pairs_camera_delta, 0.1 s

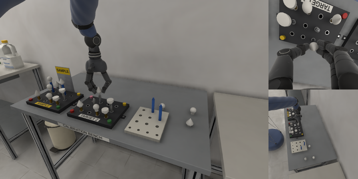R -195 0 798, 0 89 45, -99 -7 15, 22, tips 0 -23 176, 15 21 178, -15 21 178. Base. Camera 462, -2 -89 -45

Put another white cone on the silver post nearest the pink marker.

position x=+1 y=+4 z=+2 grip=-15 thumb thumb_x=+0 thumb_y=+6 thumb_z=-2 index index_x=+0 index_y=-4 index_z=-1 middle middle_x=+0 middle_y=-5 middle_z=-1 | base forward=+0 left=+0 turn_left=+0.0
